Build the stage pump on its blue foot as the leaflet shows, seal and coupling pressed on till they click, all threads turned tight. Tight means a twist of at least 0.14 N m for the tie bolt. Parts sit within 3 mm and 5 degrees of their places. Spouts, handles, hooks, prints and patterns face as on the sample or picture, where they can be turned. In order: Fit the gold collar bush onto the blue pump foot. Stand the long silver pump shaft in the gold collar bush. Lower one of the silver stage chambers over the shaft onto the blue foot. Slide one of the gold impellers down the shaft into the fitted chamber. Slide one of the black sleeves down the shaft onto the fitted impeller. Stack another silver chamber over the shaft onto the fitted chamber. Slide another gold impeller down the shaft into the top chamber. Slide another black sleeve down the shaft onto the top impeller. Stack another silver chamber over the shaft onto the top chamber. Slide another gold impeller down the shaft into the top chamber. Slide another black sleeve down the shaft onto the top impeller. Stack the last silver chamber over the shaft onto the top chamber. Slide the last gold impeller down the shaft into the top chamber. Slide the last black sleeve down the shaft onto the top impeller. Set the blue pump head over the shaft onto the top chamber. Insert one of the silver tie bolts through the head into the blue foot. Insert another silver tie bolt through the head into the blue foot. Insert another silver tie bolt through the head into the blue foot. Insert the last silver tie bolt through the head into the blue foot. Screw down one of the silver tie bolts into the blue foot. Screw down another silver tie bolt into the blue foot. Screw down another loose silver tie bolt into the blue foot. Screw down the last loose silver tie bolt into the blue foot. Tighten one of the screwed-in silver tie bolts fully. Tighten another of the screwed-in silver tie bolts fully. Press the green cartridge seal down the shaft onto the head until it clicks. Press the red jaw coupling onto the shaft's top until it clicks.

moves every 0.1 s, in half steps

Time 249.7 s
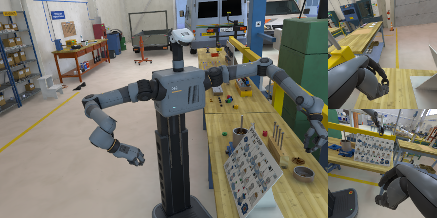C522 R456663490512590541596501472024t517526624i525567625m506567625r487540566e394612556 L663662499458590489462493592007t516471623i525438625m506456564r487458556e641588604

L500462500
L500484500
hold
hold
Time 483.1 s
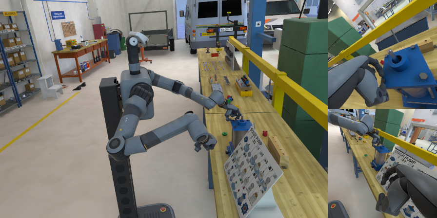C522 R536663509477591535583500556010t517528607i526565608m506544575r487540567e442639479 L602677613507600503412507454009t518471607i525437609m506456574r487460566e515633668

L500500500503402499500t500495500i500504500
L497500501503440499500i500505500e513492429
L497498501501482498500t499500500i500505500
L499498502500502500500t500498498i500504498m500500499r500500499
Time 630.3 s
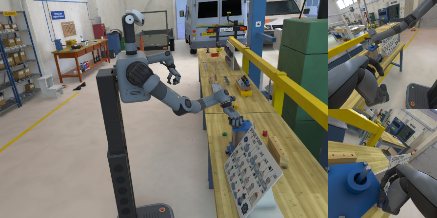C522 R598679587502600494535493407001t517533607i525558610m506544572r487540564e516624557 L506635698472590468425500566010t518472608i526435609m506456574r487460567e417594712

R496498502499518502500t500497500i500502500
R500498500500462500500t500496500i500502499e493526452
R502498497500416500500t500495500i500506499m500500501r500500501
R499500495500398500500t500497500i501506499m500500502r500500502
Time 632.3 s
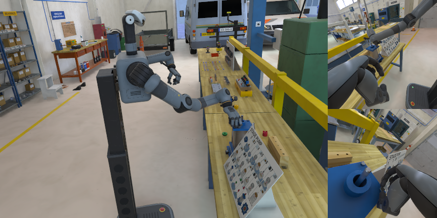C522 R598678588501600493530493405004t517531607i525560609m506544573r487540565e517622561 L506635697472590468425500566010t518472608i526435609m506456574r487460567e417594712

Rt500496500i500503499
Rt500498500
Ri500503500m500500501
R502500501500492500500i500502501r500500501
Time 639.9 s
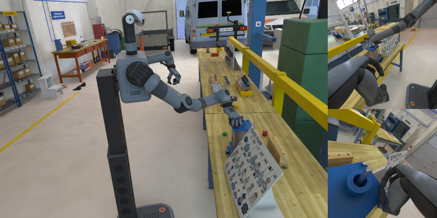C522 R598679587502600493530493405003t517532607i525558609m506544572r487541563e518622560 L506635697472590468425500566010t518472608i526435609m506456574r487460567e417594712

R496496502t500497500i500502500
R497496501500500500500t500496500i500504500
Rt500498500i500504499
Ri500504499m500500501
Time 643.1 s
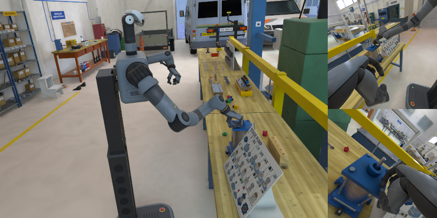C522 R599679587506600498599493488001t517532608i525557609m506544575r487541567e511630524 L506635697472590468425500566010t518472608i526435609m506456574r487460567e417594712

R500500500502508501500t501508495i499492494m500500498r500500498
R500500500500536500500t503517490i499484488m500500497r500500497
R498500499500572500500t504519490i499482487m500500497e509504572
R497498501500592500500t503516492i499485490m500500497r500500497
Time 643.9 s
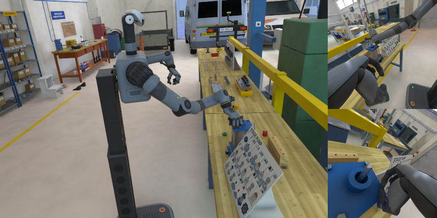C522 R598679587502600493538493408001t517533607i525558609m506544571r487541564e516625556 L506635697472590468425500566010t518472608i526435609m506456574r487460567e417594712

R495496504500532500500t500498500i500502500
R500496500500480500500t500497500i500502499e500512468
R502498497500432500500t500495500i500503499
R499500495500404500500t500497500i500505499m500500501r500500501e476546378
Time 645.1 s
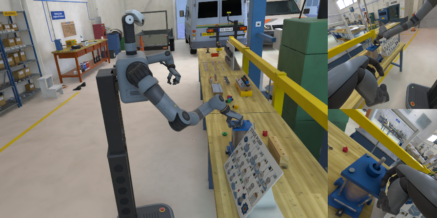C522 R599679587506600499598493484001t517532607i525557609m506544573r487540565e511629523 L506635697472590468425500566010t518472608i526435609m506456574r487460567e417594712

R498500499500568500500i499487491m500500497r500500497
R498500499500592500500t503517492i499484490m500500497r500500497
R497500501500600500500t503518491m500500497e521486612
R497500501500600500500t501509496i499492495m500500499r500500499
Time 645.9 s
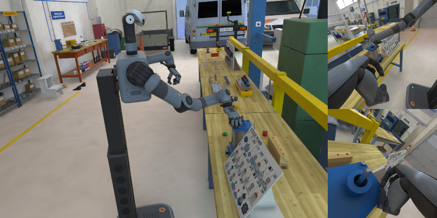C522 R598679588502600493532493405003t517532607i525559610m506544572r487540564e518621561 L506635698472590468425500566010t518472608i526435609m506456574r487460567e417594712

R501498498500434500500t500496500i500503499
R500498496500406500500i501506499m500500501r500500501e475552379
R499500495500396500500t501498500i501505500m500500502r500500502
R503502495500394500500t501505500i500496500m500500503r500500503
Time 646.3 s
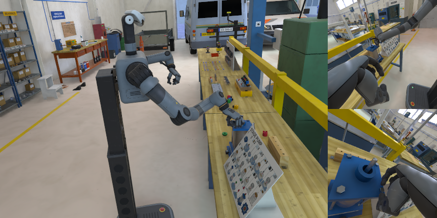C522 R598679587505600495584493446009t517528607i526565609m506544573r487540565e514630540 L506635697472590468425500566010t518472608i526435609m506456574r487460567e417594712

R506502497500394500500t501505500i500495500
R504502500500420500500t500504500e493488413
Rt500498500i500495500
R502500501503494499500t500503498i499495498m500500499r500500499
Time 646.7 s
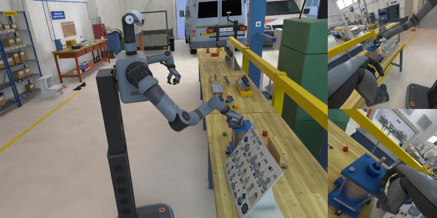C522 R599679587507600498599493487003t517531608i525558609m506544575r487540567e512629523 L506635697472590468425500566010t518472608i526435609m506456574r487460567e417594712

R502500501502504501500t501512494i499489493m500500497r500500497
R500500500502526501500t502517492i499486490
R498500499500564500500t502512494i499489493m500500497r500500497
R497500501500590500500t503514494i499487493m500500497r500500497
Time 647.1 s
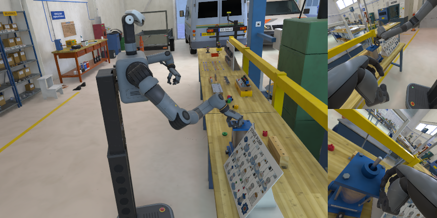C522 R599679587505600497590494457001t517533607i525557608m506544572r487540563e512631530 L506635697472590468425500566010t518472608i526435609m506456574r487460567e417594712

R497500501498598499500t503515493i499486492m500500497
R496500502498598499500t501508497i499493496m500500499r500500499e524470614
R496500502500600500500t500500499i500500499m500500502r500500502
R496500502500578500500t500499500i500501500
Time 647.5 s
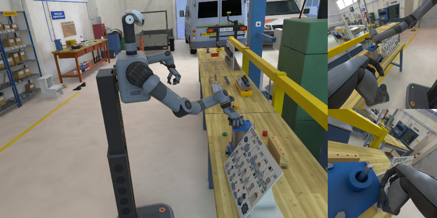C522 R598679587502600494539493408001t517533607i525557609m506544571r487540563e516625554 L506635697472590468425500566010t518472608i526435609m506456574r487460567e417594712

R495498504500540500500t500498500i500502500
R496498502500512500500t500497500i500502500
R497498501t500496500i500502499
R498498499500500500500i500503499
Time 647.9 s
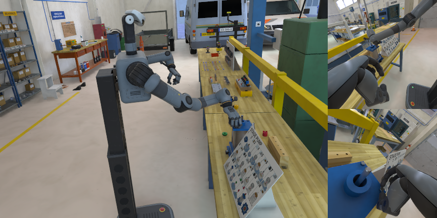C522 R598679588502600493530493405006t517530607i525560609m506544572r487541564e518621561 L506635697472590468425500566010t518472608i526435609m506456574r487460567e417594712

Ri500503499
R502500501i500503500m500500501r500500501
Rm500500502r500500502
Rm500500502r500500502
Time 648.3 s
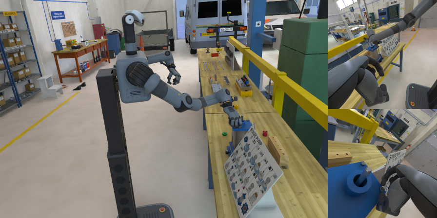C522 R598679588501600493529493405009t517528607i525564608m506544573r487540565e518621561 L506635697472590468425500566010t518472608i526435609m506456574r487460567e417594712

R501500498500478500500i500501501m500500502r500500502
R502500497500436500500
R501500494500408500500e473554383
R500500493500398500500
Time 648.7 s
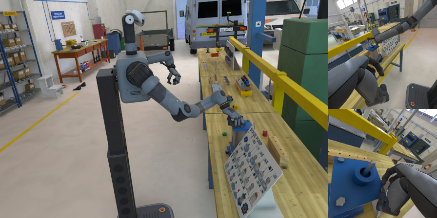C522 R599679588504600494571493430009t517528607i526564609m506544575r487540566e515628547 L506635698472590468425500566010t518472608i526435609m506456574r487460567e417594712

R501502494500396500500t501504501i500495500
R505502499500396500500
R506502501500416500500i499495500e493490408
Rt500502500i500495500
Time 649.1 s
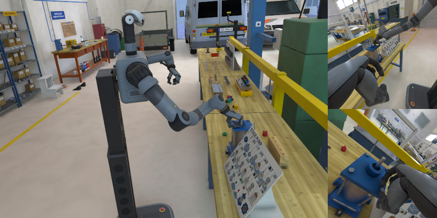C522 R599679587507600498599493487003t518532608i525559609m506544575r487540566e511630525 L506635697472590468425500566010t518472608i526435609m506456574r487460567e417594712

R503500499t500499499i500498499
R502500501502506501500t501507496i500492495m500500498r500500498
R500500500502526501500t502514492i499487490m500500497r500500497
R498500499502560501500t501511494i499490493
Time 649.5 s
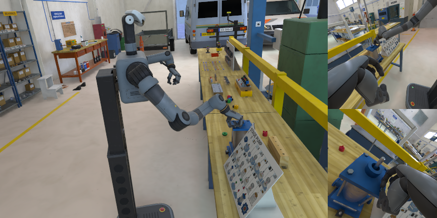C522 R599679587506600498597494475001t517532607i525557608m506544572r487541564e511630525 L506635697472590468425500566010t518472608i526435609m506456574r487460567e417594712

R498500499500588500500t502512495i499489494m500500497r500500497
R497498501498598499500t502513495i499487493m500500497r500500497
R497498501498600499500t501507497i499493496m500500499r500500499e524470614
R497500501500600500500t500501499i500499499m500500501r500500501
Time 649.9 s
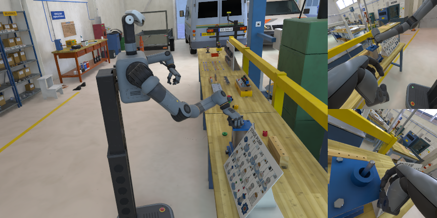C522 R599679587503600494556493417001t517533607i525557609m506544570r487541562e514629548 L506635698472590468425500566010t518472608i526435609m506456574r487460567e417594712

R496500502500580500500t500499499i500501499m500500502r500500502
R495498504498544499500t500498500i500502500
R496496502500496500500t500497500i500502500
R499496497500444500500t500496500i500502499
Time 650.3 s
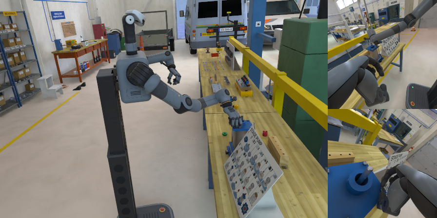C522 R598679588502600493540493408005t517530607i525560609m506544572r487541563e517623560 L506635698472590468425500566010t518472608i526435609m506456574r487460567e417594712

R501498494500410500500i500503499e473554387
R501500494500398500500i500504500m500500501r500500501
R502502497500396500500t501504501i500496501m500500503r500500503
R505504499500394500500t501504501i500496501e484504380
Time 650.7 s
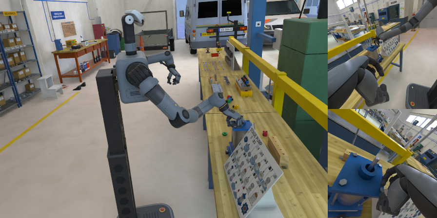C522 R599679587506600496591493459006t517530607i525561609m506544573r487540565e512631536 L506635697472590468425500566010t518472608i526435609m506456574r487460567e417594712

R507502500500410500500
R503500499t500503500i500496500
Rt500503499i500496498
R503500499502504501500t501511495i499489493m500500497r500500498
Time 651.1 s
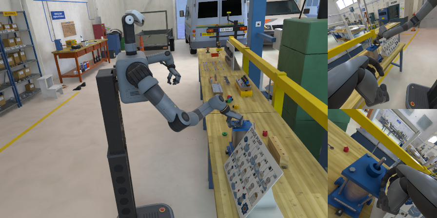C522 R599679587506600498599493487002t518532607i525557609m506544574r487541566e511630524 L506635697472590468425500566010t518472608i526435609m506456574r487460567e417594712

R503500499502522501500t503517491i499483488r500500497
R500500500501558498500t503518490i499483488m500500497
R498500499500586500500t504520489i499482487m500500497r500500497
R497500501500596500500m500500497r500500497e519488608
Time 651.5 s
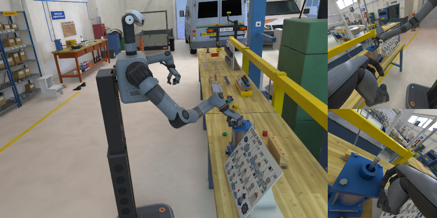C522 R599679587505600496583494445001t517533607i525557609m506544570r487541563e512632535 L506635697472590468424500566010t518472608i526435609m506456574r487460567e417594712

R497500501498600499500t502512494i499488493m500500499r500500499
R497500501498600499500t501502499i500498499m500500501r500500501
R496500502500584500500t500499500i500501500m500500502r500500502
R495498504499548502500t500498500i500502500e521460556
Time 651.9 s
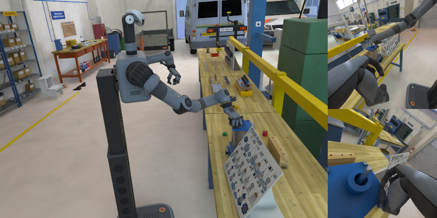C522 R598679588502600493533493406002t517533607i525558609m506544571r487541563e517623559 L506635698472590468425500566010t518472608i526435609m506456574r487460567e417594712

R496498502500502500500t500497500i500502500
R501498498500448500500t500496500i500502499e492534426
R500500496500412500500t500496500i500506499m500500501r500500501
R499500495500398500500t500498500m500500503r500500502
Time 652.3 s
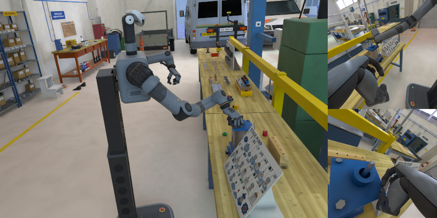C522 R598679588504600494568493427008t517528607i525563609m506544572r487541564e516627548 L506635697472590468425500566010t518472608i526435609m506456574r487460567e417594712

R500500496500394500500t500504500i499496500m500500504r500500503
R506502497500394500500i499496500
R507502500500408500500i499495500
R504500500503450499500t500503500i499495500
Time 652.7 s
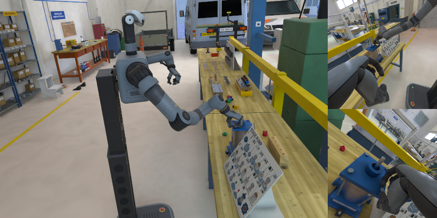C522 R599679587506600498599493486003t517532607i525559609m506544575r487541566e512630525 L506635697472590468425500566010t518472608i526435609m506456574r487460567e417594712

R502500501503488499500t501501499i500497499m500500499
R502500501500504500500t501509495i499491494m500500497r500500498
R502500501500518500500t503516492i499486490r500500497
R500500500500552500500t502512494i499489493m500500497
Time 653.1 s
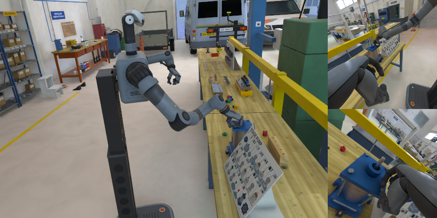C522 R599679587506600498597494477001t517533607i525557608m506544573r487541564e511630525 L506635697472590468425500566010t518472608i526435609m506456574r487460567e417594712

R498498499500584500500t502511496i499490495m500500497r500500497e512502588
R498500499500598500500m500500497r500500497
R497500501500600500500t501508497i499493496m500500499r500500499
R497500501500598500500t501502499i500499499m500500501r500500501
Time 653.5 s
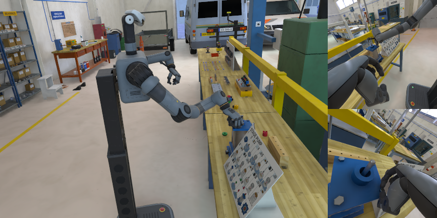C522 R599679587504600495559494420001t517533607i525557609m506544570r487541562e514629546 L506635697472590468425500566010t518472608i526435609m506456574r487460567e417594712

R496500502498588499500t500499500i500501500m500500502r500500502
R495498504497554501500t500498500i500502500
R496498502499508502500t500497500i500503500
R501498498500454500500t500496500i500502499e488534437
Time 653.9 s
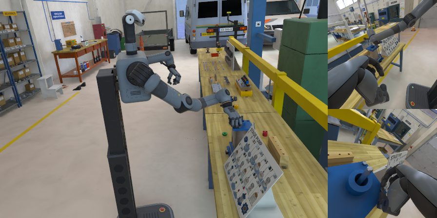C522 R598679588502600493537493407005t517531607i525560609m506544572r487541563e518622560 L506635698472590468425500566010t518472608i526435609m506456574r487460567e417594712

R500498496501414498500i500503499
R499500495500398500500i500504500m500500501r500500501
R500500496500396500500t501504500i500497500m500500503r500500503
R505502499500396500500e484504380
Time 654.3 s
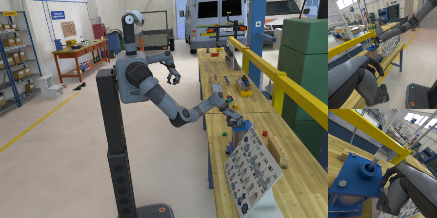C522 R599679587506600496590493456006t517530607i525561609m506544573r487541565e512631537 L506635697472590468425500566010t518472608i526435609m506456574r487460567e417594712

R507502500500404500500
R504502500500444500500t500503500i499496500
R503500499503486499500t500502499i500498499
R501500498502504501500t500502499m500499499r500500499
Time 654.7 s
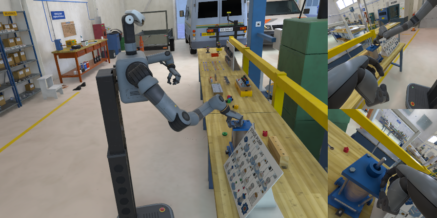C522 R599679587507600499599493487002t517532607i525557608m506544574r487541566e511630523 L506635697472590468425500566010t518472608i526435609m506456574r487460567e417594712

R501502498500516500500t501504499i500497499m500499498r500500498
R501502498500548500500i500496499
R498500499500580500500t501505498i500496498m500500497r500500498
R498502499500596500500t501506498i500495498r500500498e517494607
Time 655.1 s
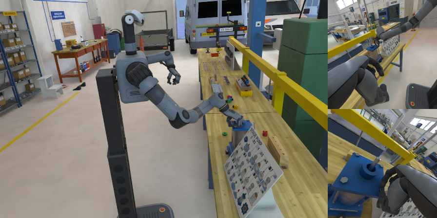C522 R599679587505600496585494448001t518533607i525557609m506543572r487541564e512631533 L506635697472590468425500566010t518472608i526435609m506456574r487460567e417594712

R497502501500600500500t500505498i500496498
R497500501500600500500t500501500i500499500m500500501r500500501
R496500502499590502500t500499500i500501500m500500502
R495500504497556501500t500498500i500502500
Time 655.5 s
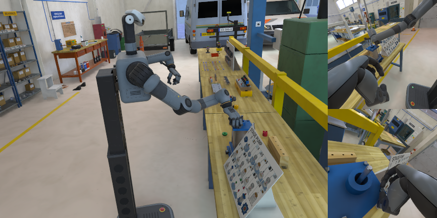C522 R598679588502600493534493406002t517532607i525558609m506544572r487541564e517623558 L506635697472590468425500566010t518472608i526435609m506456574r487460567e417594712

R495498504498522499500t500497500i500502500
R497498501500504500500t500496500i500502499
Rt500496500i500505499
Rt500498500i500506499m500500501r500500501
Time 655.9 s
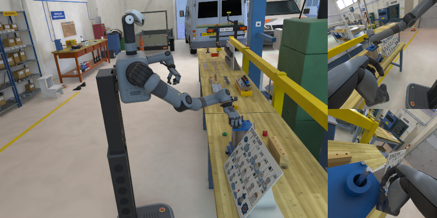C522 R598679588501600493529493405008t517528607i525562608m506544573r487541565e518621562 L506635697472590468425500566010t518472608i526435609m506456574r487460567e417594712

Ri500504500m500500502r500500502
R503500499500490500500
R504500498500454500500e486538436
R502500497500416500500
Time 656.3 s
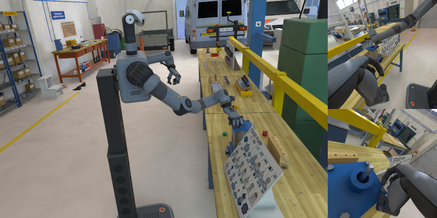C522 R599679588503600493550493414010t517528607i526565608m506544575r487541566e517624557 L506635698472590468425500566010t518472608i526435609m506456574r487460567e417594712

R500500493500400500500i500499500
R500500493500396500500t500502500i500498500e476528373
R504502498502396501500t500505500i499496500
R506502501502402501500t500504500i499496500
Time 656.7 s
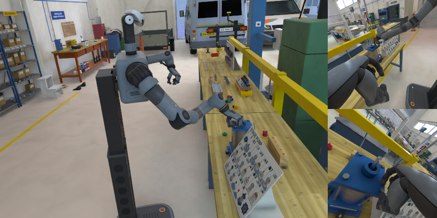C522 R599679587506600497596494472006t517531607i525563609m506544575r487541567e512631531 L506635697472590468425500566010t518472608i526435609m506456574r487460567e417594712

R506500501501440498500i499496500
R503500499501482498500t500497500i499496500
R500500500502504501500i499496500
R502500501502514501500t500498500i500500501
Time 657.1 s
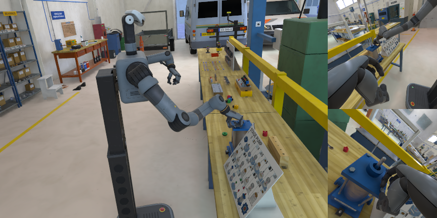C522 R599679587506600499599494486005t517529607i525558609m506544575r487541567e511630524 L506635697472590468425500566010t518472608i526435609m506456574r487460567e417594712

R500500500500546500500t501506498i500495497m500500499r500500499e507502543
R498500499500580500500t502515494i499488493m500500497r500500497
R496498502500596500500t500500501i500498500m500500501r500499500
R496498502498598499500t501502499i500498499m500500501r500500501
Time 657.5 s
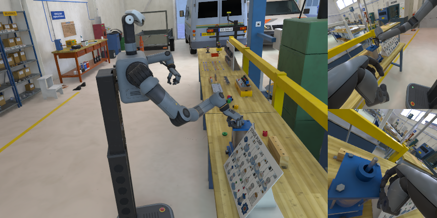C522 R599679587504600496575494435002t516531607i525557609m506543574r487540565e513631539 L506635697472590468425500566010t518472608i526435609m506456574r487460567e417594712

R496500502498600499500t501500499i500499499m500500501
R495500504500594500500t501500499i500501499
R494498506500560500500t500499500i500502500e528452572
R497496505497518501500t500497501i500502500e515478518
